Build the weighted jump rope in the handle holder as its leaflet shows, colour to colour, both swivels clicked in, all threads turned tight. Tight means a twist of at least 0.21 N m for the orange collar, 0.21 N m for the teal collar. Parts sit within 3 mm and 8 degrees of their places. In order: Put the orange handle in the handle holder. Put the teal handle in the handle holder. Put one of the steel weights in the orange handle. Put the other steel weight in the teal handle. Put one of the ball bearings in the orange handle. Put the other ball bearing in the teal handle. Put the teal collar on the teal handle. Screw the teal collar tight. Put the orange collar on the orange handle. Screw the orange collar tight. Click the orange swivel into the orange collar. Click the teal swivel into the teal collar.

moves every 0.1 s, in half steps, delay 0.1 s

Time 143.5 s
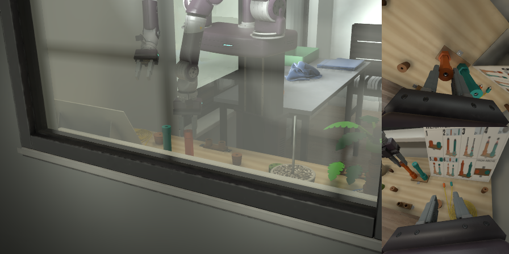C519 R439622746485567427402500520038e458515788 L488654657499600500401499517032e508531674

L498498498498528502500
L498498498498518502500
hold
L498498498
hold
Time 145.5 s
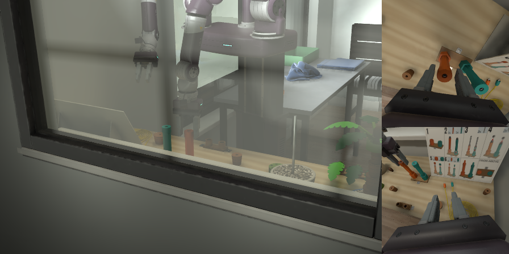C519 R439624743486568428402500519031e457517786 L488654657498600499405499532049e508531675

hold
R501512484500498500500 L502496500
R500536456504494498500e474530459 L500490498
R498558434506494497500 L500478498
R499576422506496497500 L504462498498500502500
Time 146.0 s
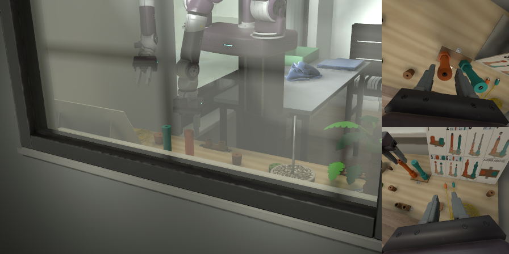C519 R438632734490570429401501515031e453523778 L488651657498600499405499532049e509529675

R499584424506498499500 L516452501495500508500
R502582434506502501500 L530448503491498511500
R502580438504504502500 L540448502486496517500
R498586438504506502500 L552448505486492527500
R496588437504508502500 L560450505489486535500
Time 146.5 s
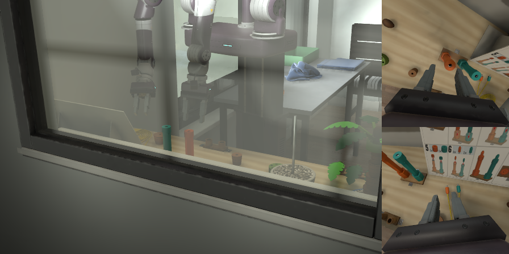C519 R437656714490573432401502516031e452546759 L496637657484598487405489529049e519513678

R497580444502508504500 L562454508496478544500
R498566456502508504500 L560458505502470546500
R500542474 L556460507508466547500
R501522486 L553464509512462547500
R500508496 L547470508514460547500
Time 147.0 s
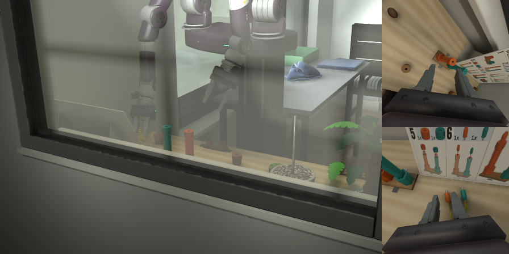C519 R437672703486573434402501521031e456562751 L511626659449584479414449501049e539507670

L544472506516460546500
L540478504515466537500
L536484503510474527500
L528490502507484517500
L518494504503492510500
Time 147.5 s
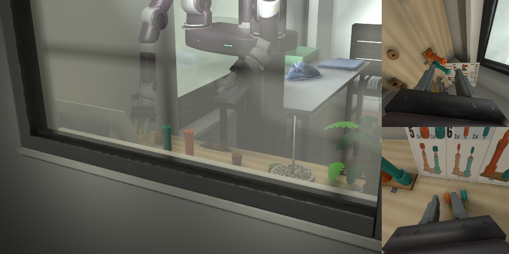C519 R437672703486573434402500521031e456562751 L521620660433568470437427473049e559513662

L508496503502496504500
Le501518446
Le499516448
Le499518448
Le499518448
Le499518448
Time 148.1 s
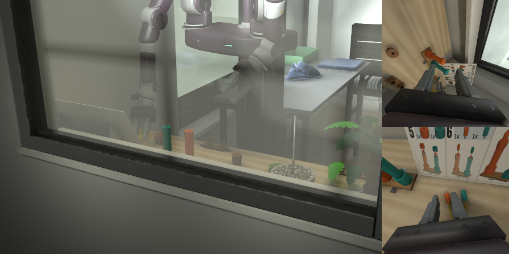C519 R437672703486573434402500521031e456562751 L522620660432567470439426471049e561513662

L502500504
Le499520448
R502498502 Le499520448
Le499518448
Le499518448
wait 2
R500500500
R498506496
R499516492
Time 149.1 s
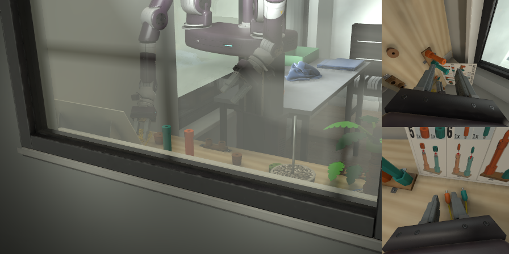C519 R437673702486573434402500521031e456563750 L522620660433567470439426471049e561514662

R497530490
R493536485498500502500
R497538490
R498534496
R500522502
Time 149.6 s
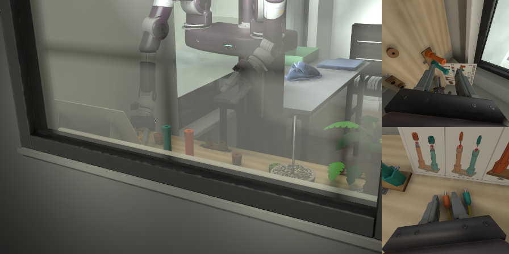C519 R436683699486573433402500521031e456574749 L522620660433567470439426471049e561514662

R502512504
R500506502
R500502502500502500477
L502500502
hold
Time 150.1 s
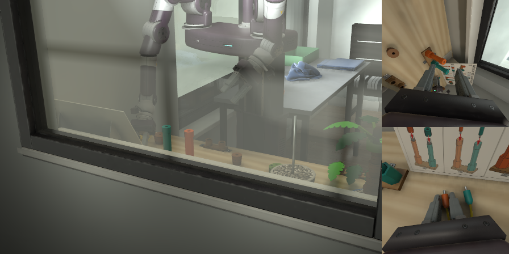C519 R436685699485573433402500522016e457576749 L522620660433567470439426472049e561514662

hold
R502496502
R502490502
R502482502500498502500
R502468498501490506500
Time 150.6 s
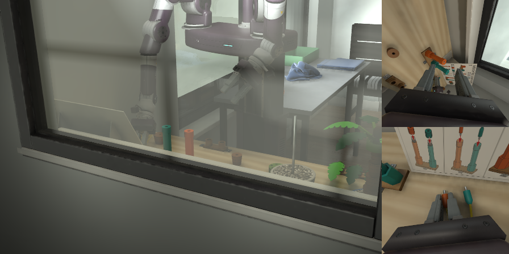C519 R436683699485573433402499521016e457574749 L522620660433567470439426471049e561514662

R506456497501480512500
R509446495500468520500
R511442491501458528500
R515442489501452534500
R517444487501446536500
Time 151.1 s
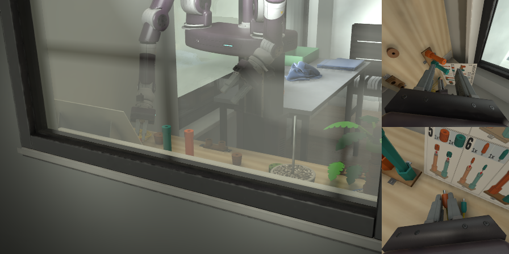C519 R438669697490571431403477490016e457561750 L522620660432567470439426472049e561514662

R517444487499444538500
R519446486499444538500
R522450484497446538500e502460496 Le500500502
R522450484496446540500
R522452484494446540500
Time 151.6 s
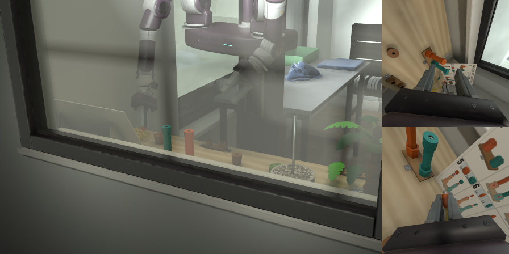C519 R443654693500569428436444447016e460549750 L522620660432567470439426471049e561514662

R526456482494446540500
R528456480492446539500
R528458478492446539500
R528462478490446539500
R530464477490446539500
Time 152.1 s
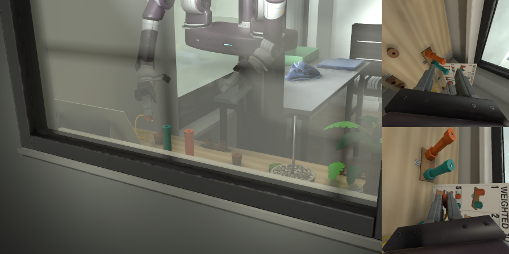C519 R451643687511567426494426433016e464542751 L522620660432567470439426471049e561514662

R530468475488446539500
R532472475488448539500
R534476475488448539500
R536478475486448539500
R536482475485448537500
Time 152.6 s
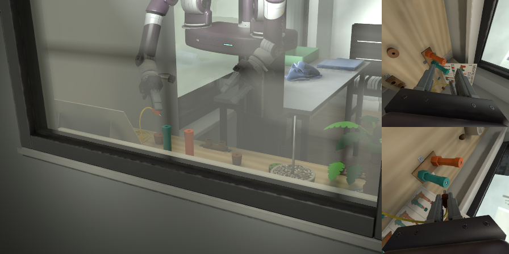C519 R460636679522565428553430453016e469539749 L522620660433567470439426471049e561514662

R537486473485446537500
R537490473485448537500
R537492473485448537500
R537496473483448537500
R537498473481448536500
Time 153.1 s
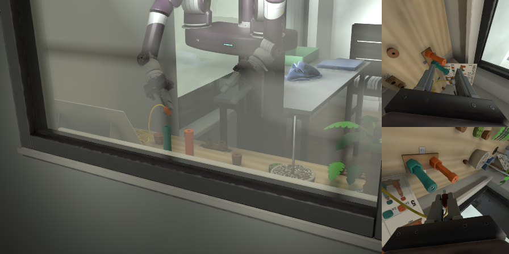C519 R470634671535565433588453500016e472541746 L522620660433567470439426471049e561514662

R537502473481448534500
R537504473481450534500
R537506473481452534500
R536510475481454534500
R534510475483462529500
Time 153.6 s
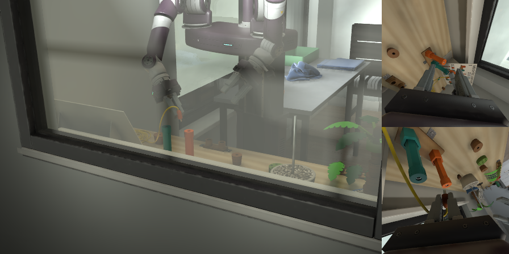C519 R481636662543567440586488549016e476547740 L522620660433567470439426471049e561514662

R530510477488472519500
R524508482493484511500
R515504491495494506500
R506500497
hold
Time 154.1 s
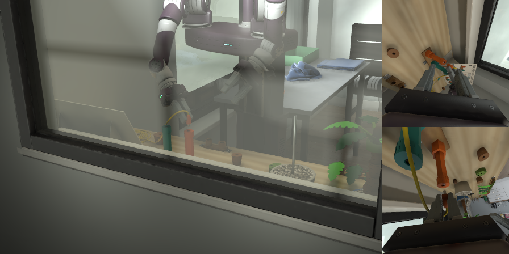C519 R487639657545568442579501561016e479551737 L522620660433567470439426471049e561514662

R500498504
hold
hold
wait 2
R500502502
R500506502
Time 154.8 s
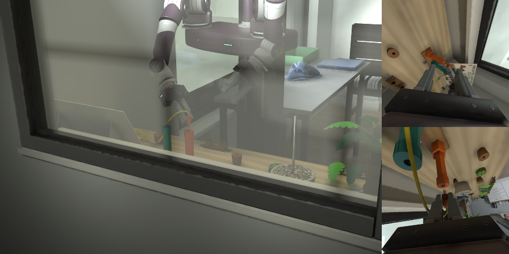C519 R487639657544568442579501561016e478551737 L522620660432567470439426471049e561514662

R498510502e495506491
R500516502e493506485
R500516502
R500516502
R500516504
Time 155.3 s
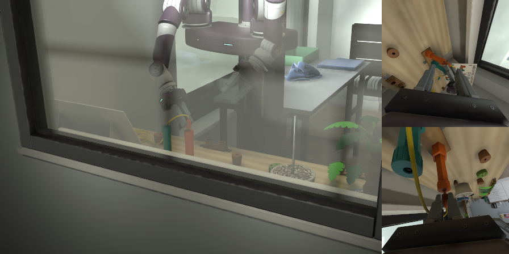C519 R486643657545568442579500561016e478554735 L522620660433567470439426471049e561514662

R500516504
R500516504
R501522506
R501524506
R502526504
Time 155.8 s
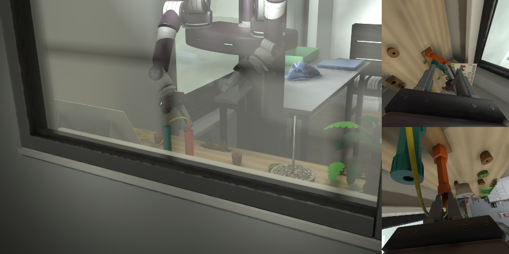C519 R486645657545567441579501561016e477556735 L523620660432567470439426472049e561514662

hold
R502524504
R502514504
R502504504
R502496504
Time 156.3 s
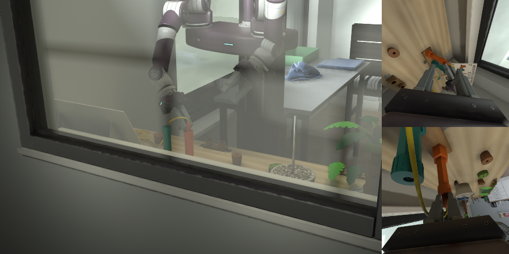C519 R486645657545567441579501561016e477556735 L523620660432567470439426472049e561514662

R502490504
hold
hold
hold
hold
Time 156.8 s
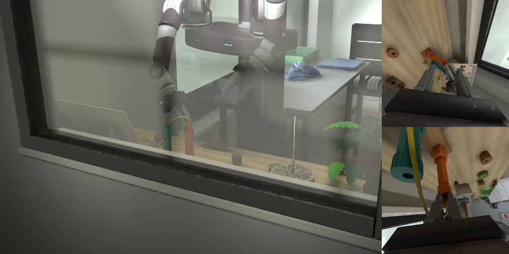C519 R486644657544568442579501561016e478554735 L522620660432567470439426471049e561514662

R500496504 L500498502
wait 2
R500498504
hold
R500500504
R500502504500500500517
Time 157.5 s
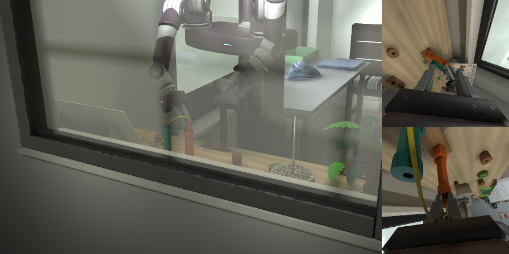C519 R486644657544568442579501561016e478554735 L522620660432567470439426471049e561514662

R497498508
R493490513
R486480523
R479472530502496504500
R471468536501490514500
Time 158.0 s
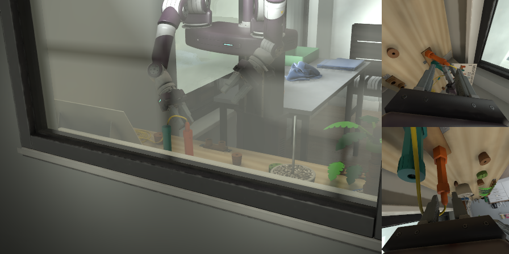C519 R484641660544568442579501561033e476550738 L522620660432567470439426471049e561514662

R462472541502484524505
R458484540503476536500
R456496538504470545500
R454506538506464551500
R453512536505460553500
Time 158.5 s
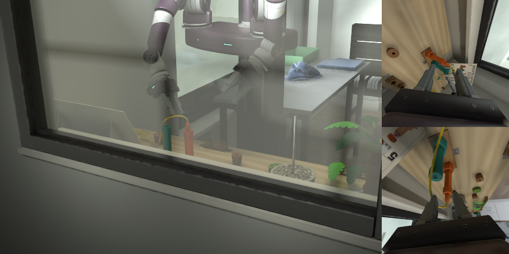C519 R473637670532581451561522576038e476540742 L522620660432567470439426471049e561514662

R453518536505458553500
R455522536505458553500
R455522536506456551500
R455524536508454549500
R453526534506452549500
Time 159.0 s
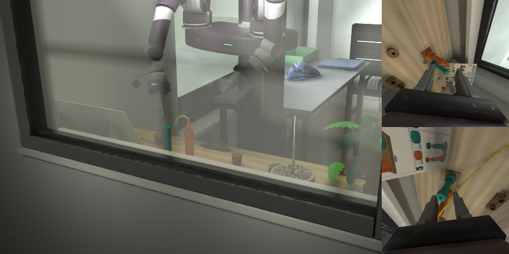C519 R460643680506593463510536593038e477538743 L522620660432567470439426471049e561514662

R455526532504450547500
R455528534504448545500e489502491 Le500500502
R455530534504450541500e486510495
R465522527503462530500e494514503
R478514518500474522500e497514510
